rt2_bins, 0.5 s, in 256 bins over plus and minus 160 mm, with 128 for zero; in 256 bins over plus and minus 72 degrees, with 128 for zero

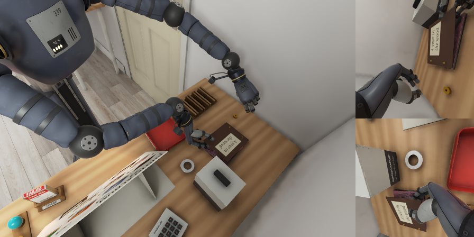R 639 51 57, 92 25 -29, -20 -33 -92, 18, tips 15 30 125, 24 63 126, 6 63 125, -10 40 66, -21 39 59. L 744 265 100, 48 18 -86, -54 83 -13, 15, tips 15 -32 125, 23 -62 126, 6 -61 125, -10 -40 66, -21 -39 60. Base. Camera 640 -339 743, -20 53 -82, 92 40 3

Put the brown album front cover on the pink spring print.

0 136 125 117 135 157 114 206 128 128 128 128 128 128 128 128 128 128 128 128 128 128 128 82 111 129 126 132 131 215 128 128 128 128 128 128 128 128 128 128 128 128 128 128 128 128 128 128
